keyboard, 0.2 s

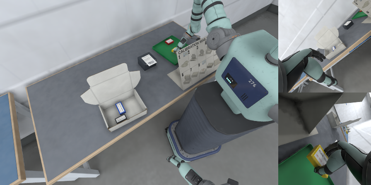R 280 744 873, -19 96 19, -71 0 -70, 45, tips 13 9 105, 18 66 105, 3 67 105. L 121 579 30, -18 97 19, 66 26 -70, 68, tips 13 1 104, 17 -79 105, 3 -79 105. Base. Camera 842, -4 84 54, 100 5 0

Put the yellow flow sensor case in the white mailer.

R> a38 r12 w5 e1 x15
